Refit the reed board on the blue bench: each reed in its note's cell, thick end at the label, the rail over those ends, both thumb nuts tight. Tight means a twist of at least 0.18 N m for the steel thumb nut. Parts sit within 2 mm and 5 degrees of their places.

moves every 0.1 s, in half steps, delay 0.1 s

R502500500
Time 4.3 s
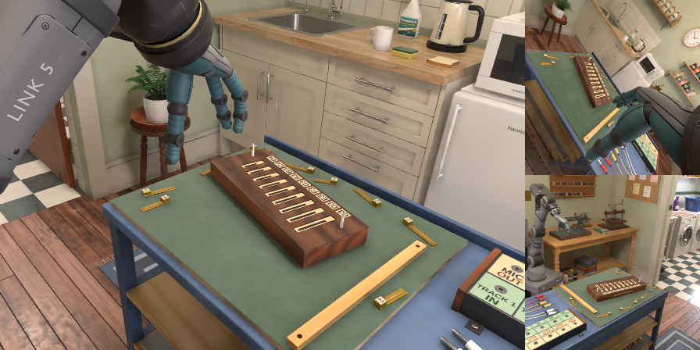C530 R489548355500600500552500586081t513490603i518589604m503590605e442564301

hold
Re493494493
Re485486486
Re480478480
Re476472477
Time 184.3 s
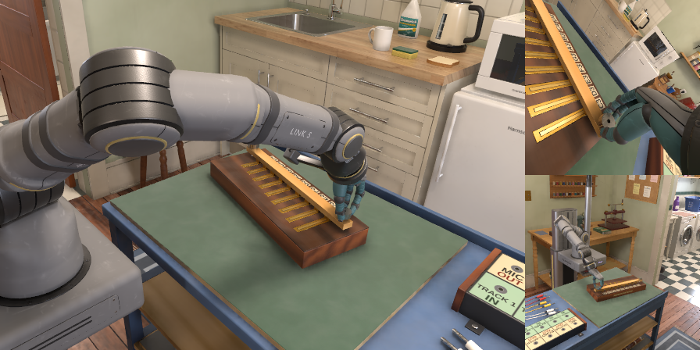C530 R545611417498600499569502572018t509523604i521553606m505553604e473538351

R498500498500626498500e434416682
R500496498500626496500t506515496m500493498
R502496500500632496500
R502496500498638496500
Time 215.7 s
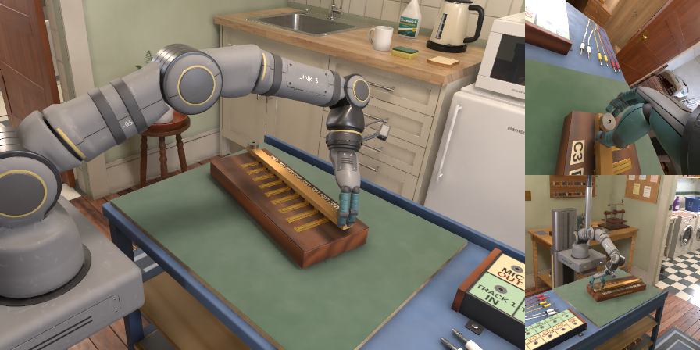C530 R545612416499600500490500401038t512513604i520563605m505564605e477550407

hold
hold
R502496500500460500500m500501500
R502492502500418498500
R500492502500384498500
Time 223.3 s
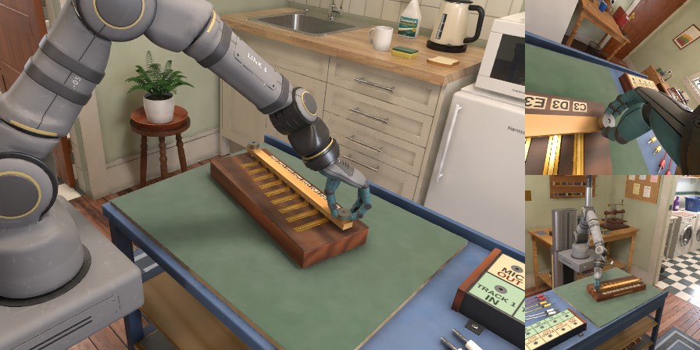C530 R544612417500600500599500483018t507525604i520554605m506555605e459521392

R502502500500540500500
Rt516522491i498491497m498488495
Rt516523491i498490497
Rt516524491
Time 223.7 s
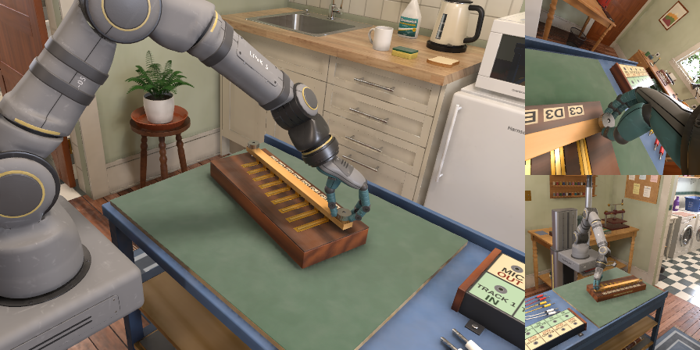C530 R544612416500600500593500463018t508525604i520554605m505555605e459523395

Rt517525490
R502502502500508500500i497489496
R502502502500528500500t516524490
R504504502500548500500
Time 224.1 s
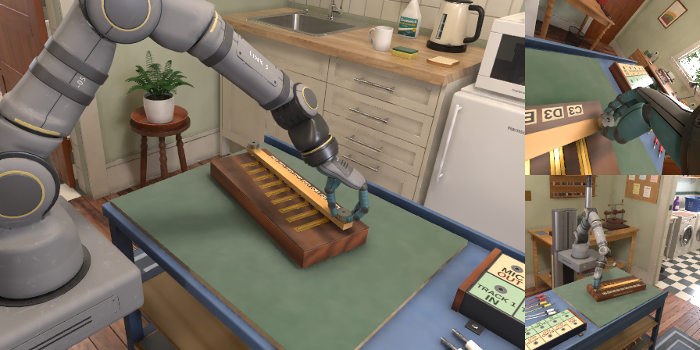C530 R544612416500600500592500462017t509525604i521555605m504553604e459523395

R504502502500546500500m501492497
R504502502
Rt509524490i497488496m501490496
Rt507526489i497487496m500488495
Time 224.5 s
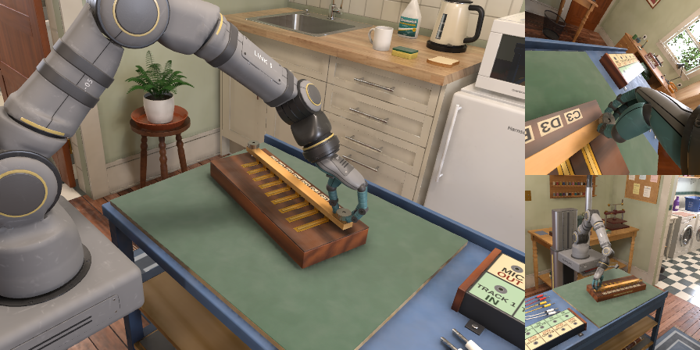C530 R544612417500600500582500443018t517524604i521555605m504554605e461525399

hold
Rt506526489
Rt504514496i498493498m500494498
Rt501500500i500500499m501500500
Rt501499500i500501500m501501500
Rt501499500i500502500m501502500
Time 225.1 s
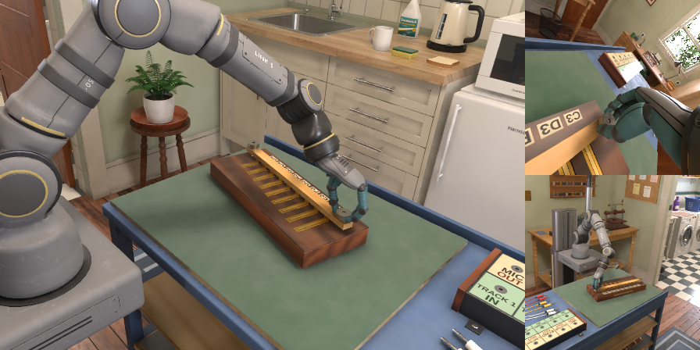C530 R544612416500600500582500442021t516522605i521556605m504555605e461525399

Rt501499500i500502500m500502500
Rt501498500i500503500m500503500
Rt499492499i500509500m500509500
Rt498492499i499507500m500507500
Rt497495500i499504500m501505500
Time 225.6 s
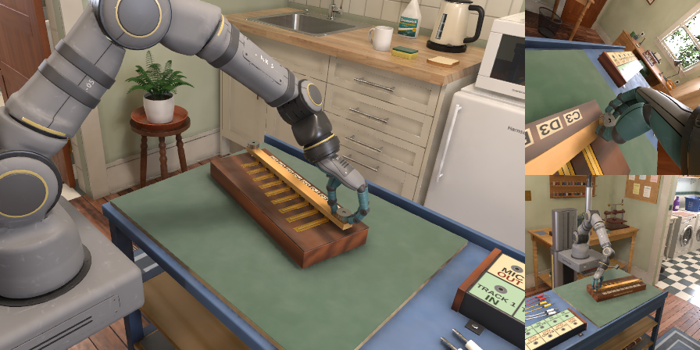C530 R544612416500600500581500442028t516519604i521560605m505559605e461525399

hold
R500500500
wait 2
R500498500500472500500
R502494500500444500500
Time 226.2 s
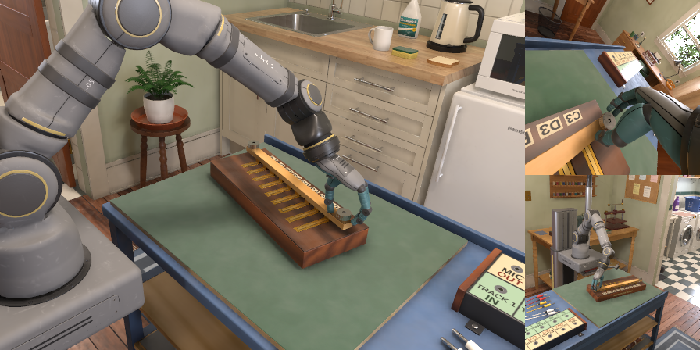C530 R544612417500600500581500442038t513514604i520564605m506564605e461525399

R500494498500420500500
R500496498500416500500t499503500i500498500m500498500
R500498498500436500500t499509500i500493500m500492500
Rt499512500i500489500m500488500
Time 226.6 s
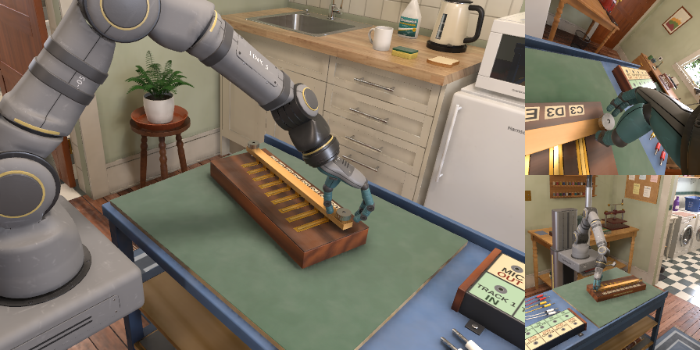C530 R545612416500600500597500474037t513515604i520564605m506564605e459522394

Rt500503500i500499500m500499500
Rt501511497i499496499m500496498
Rt502520493i499493498m499493496
Rt503526490i498488497m499489496
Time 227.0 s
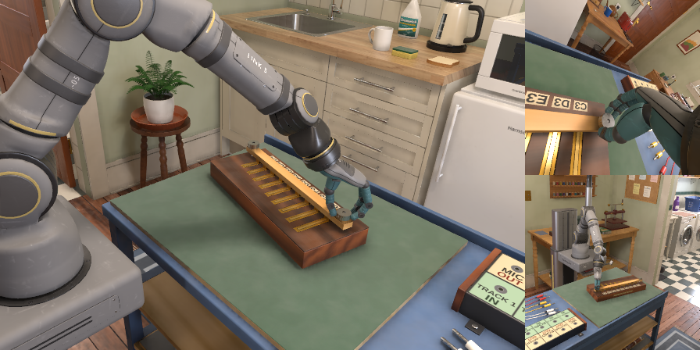C530 R544612417500600500599500490022t512523604i520557605m506557604e459520391

R502502498t504526489i499489497m499489496
R504504498500506500500t504528488i498487496m500487495
R504504498500530500500i498486496
R504504500500558500500
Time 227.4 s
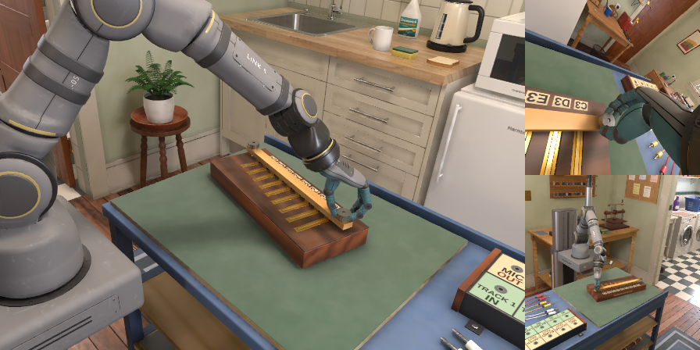C530 R544612416500600500599500489018t511525604i520555605m505555604e459521391

R502504500500580500500t505528488i498487496
R502504498500586500500
R500504498500566500500t510528488
Rt513528488i498489496
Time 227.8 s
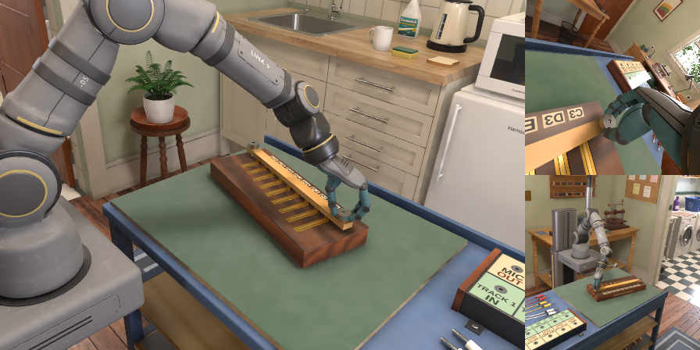C530 R545612417500600501585500447017t506525603i520553604m506556604e460525399

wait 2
Rt512527488i498491497m498484494
hold
Rt507515496i499495499m499492498
Rt499500500i500499500m500499500
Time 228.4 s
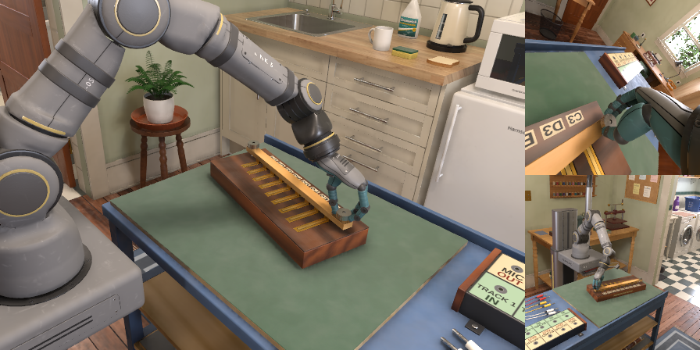C530 R545612417500600500582500442018t509525604i520553605m507557605e461525400

Rt499499500i500501500m500501500
Rt499499500i500502500m500501500
Rt500499500i499502500m500502500
Rt500498500i499502500m500503500
Rt502491500i500508500m500507500
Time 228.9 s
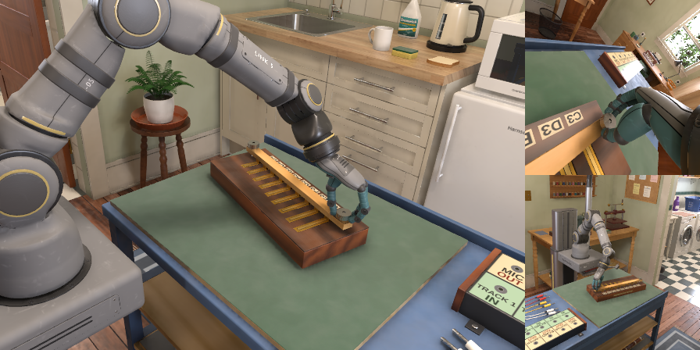C530 R545612417500600500581500442023t508522604i521555605m507559605e461525400

Rt504490500i499510500m499506500
Rt504494500i500508500m499502500
Ri500502500
hold
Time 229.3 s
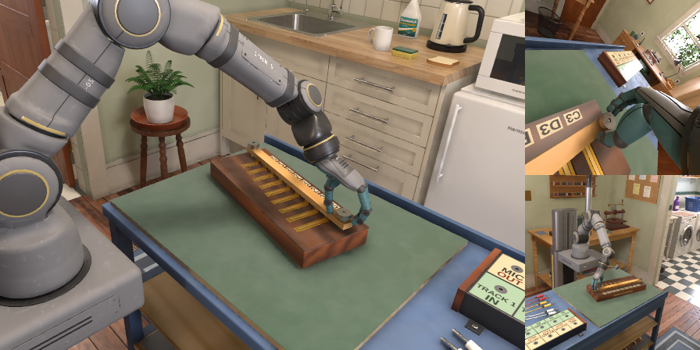C530 R544612416500600500581500441039t511514604i520565605m506564605e461525400

hold
R500478502500498500500e497492488
R497456506500492500500
R490430519500476500500
R480418534500456500500
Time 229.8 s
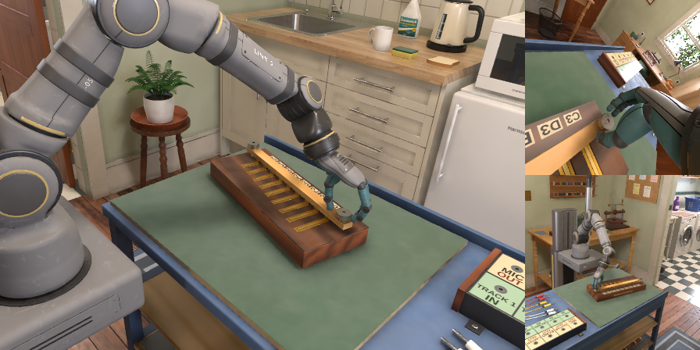C530 R544608417500600500582500443038t512514604i520564605m506564605e459523397

R470422553500432500500
R461434566500416500500
R456452574500406500500
R456466576500402500500
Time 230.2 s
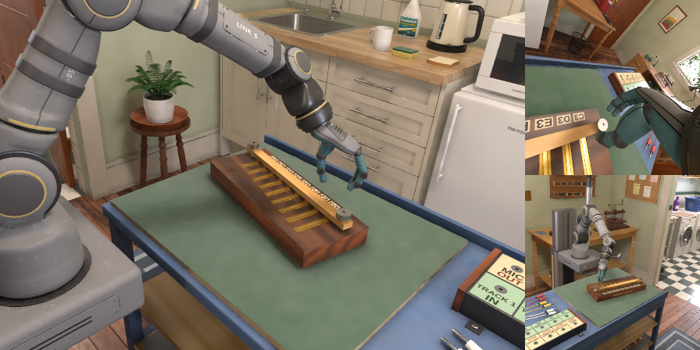C530 R539596426500600500597500477038t512514604i520564605m506564605e451516391

R456478578500400500500
R456488578500398500500
R456494578500398500500
R455500580500398500500
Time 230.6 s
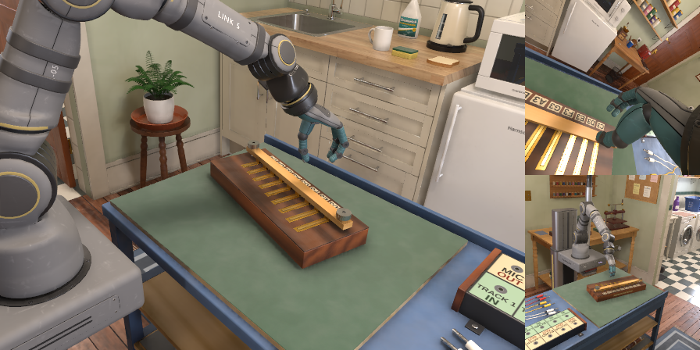C530 R531593438500600499594500533038t512514604i520564605m506564605e449514386

R455504580502400500500
R455508580502400502500e569532455
R455510580502398502500
R455512580502398502500
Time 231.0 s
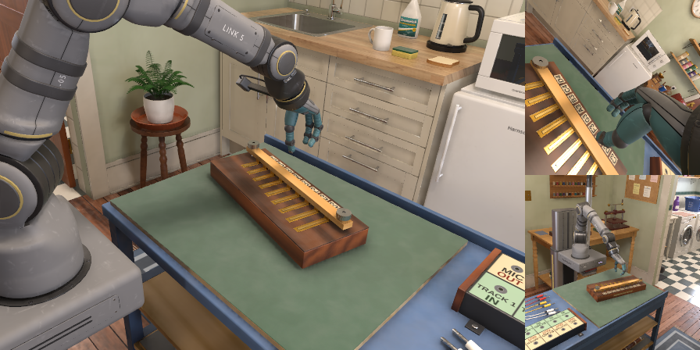C530 R525594450500600499567501574038t512514604i520564605m506564605e454516382

R455514580504398502500
R455518580504398502500
R456522578502398502500
R456524578502400500500
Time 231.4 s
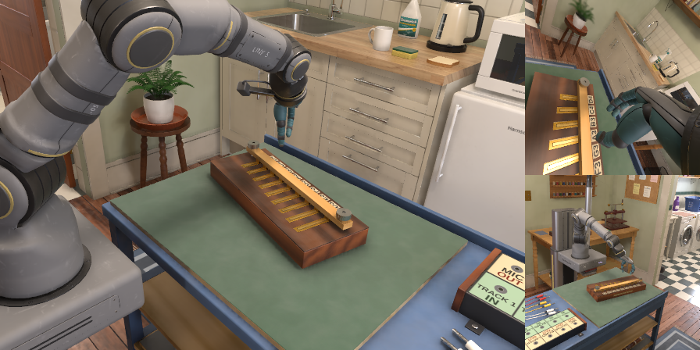C530 R517596463500600499516501599038t512514604i520564605m506564605e469527378

R456528578502400500500
R456530578502402500500
R458534572500406500500
R461534566500416500500
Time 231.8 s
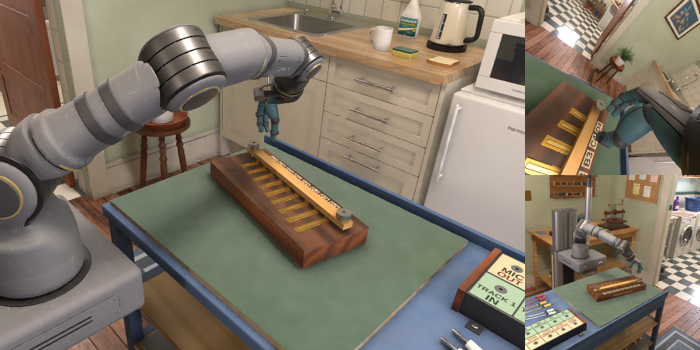C530 R510600476500600500460500592038t512514604i520564605m506564605e480542389

R468532551500434500500
R478528536500452500500
R488518519500472500500
hold
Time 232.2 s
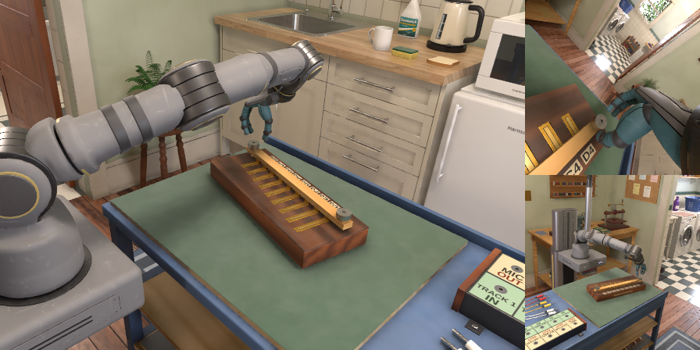C530 R504606486500600500425500566038t512514604i520564605m506564605e479558409

hold
hold
hold
R498510500
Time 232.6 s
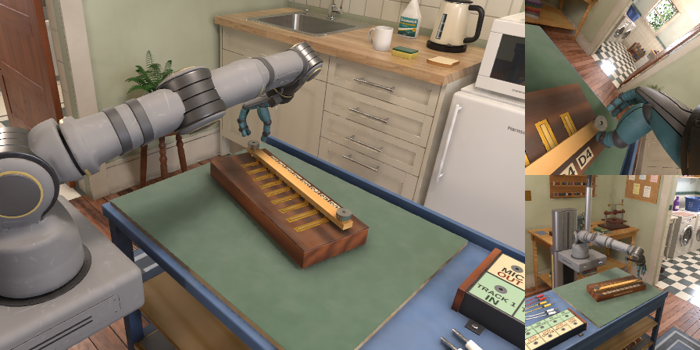C530 R503607486500600500422500563038t512514604i520564605m506564605e478559410

R498518500
R498524500
R500522498
R500518498
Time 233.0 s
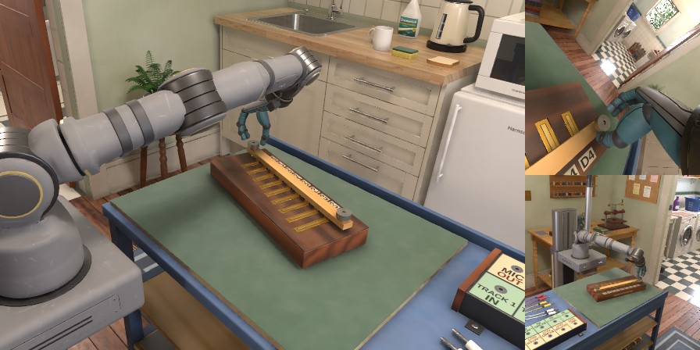C530 R503610486500600500422500563038t512514604i520564605m506564605e479560410

R500512498t501503500i500498500m500497500
Rt501508500i500492500m500492500
Rt501512500i500489500m500489500
Rt501502500i499500500m500499500
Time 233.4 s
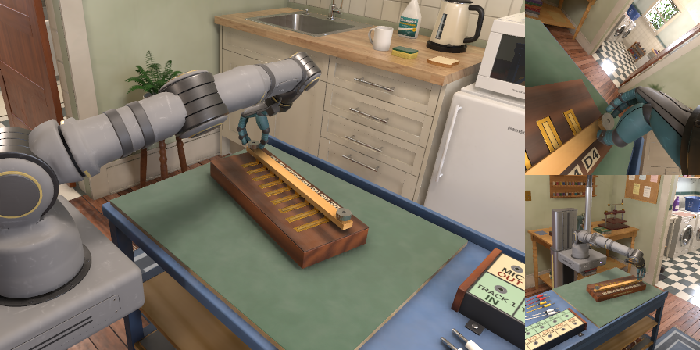C530 R503612486500600500422500563029t513518604i520560605m506559605e479560409

Rt501509498i499497499m499496498
Rt501516496i499494498m499494497
Rt502519494i499491498m499491497
R498500500t502518494i499491498m500492497
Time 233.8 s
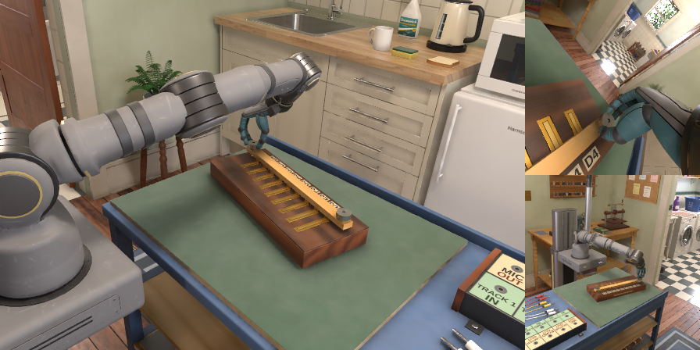C530 R503612486500600500422500563019t513524604i520556605m505555604e479560409

R498504500500506500500t502519494i499491498m500491497
R500502502500536500500t502521492i499490497m500490496
R500502500500572500500
R500502500500606500500t503522492m500491497
R498502500500626500500
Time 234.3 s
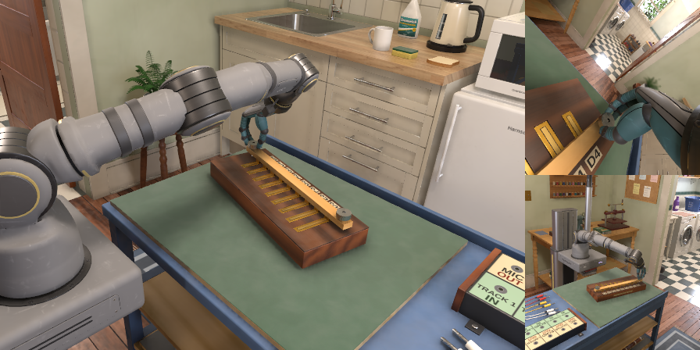C530 R503612486500600499439500579018t511524604i520555604m505554604e481552400

R498504500500636500500
R498506500500642500500
R498508500500638500500t508522492
R500506500502632498500
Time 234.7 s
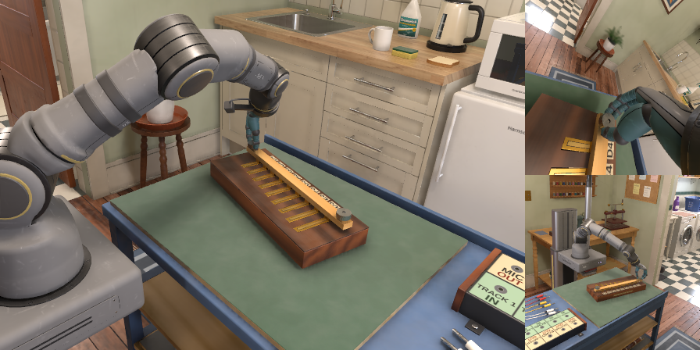C530 R503612486500600498500502600018t508524603i520554604m506554604e474536395

R502502500502614498500e369444583
R502500500502576498500t511522492
R502500500502540498500
hold
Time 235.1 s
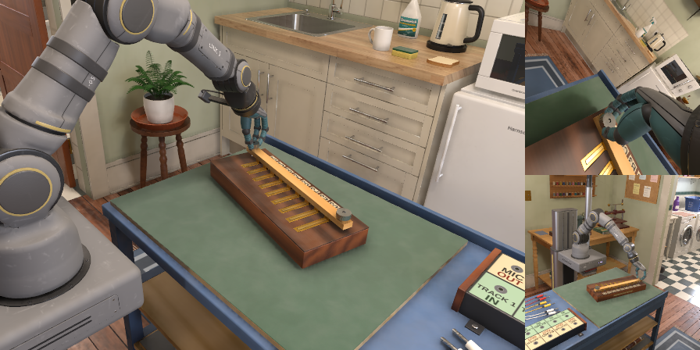C530 R503612486500600500563500578018t508524603i520554604m506555605e452524407

Rt512522492m499489496
hold
Rt511520493i498492498m499490496
Rt504509498i499496499m500496499
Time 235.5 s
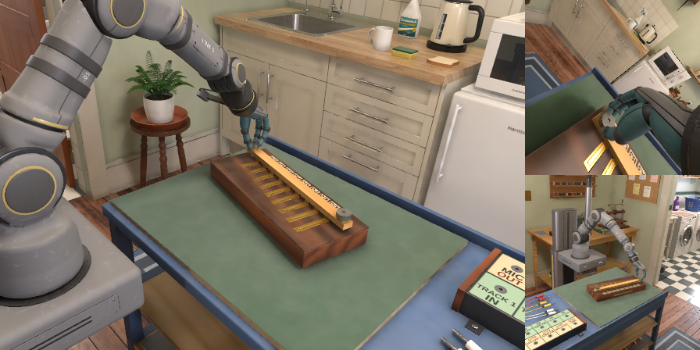C530 R503612486500600501566499575018t510524603i520555604m506555605e452524408

Rt499500500i500500499m500501500
Rt499499500i500501500m500501500
Rt500499500i500502500m500502500
Rt500498500i500502500m500502500
Rt500497500i500504500m500504500
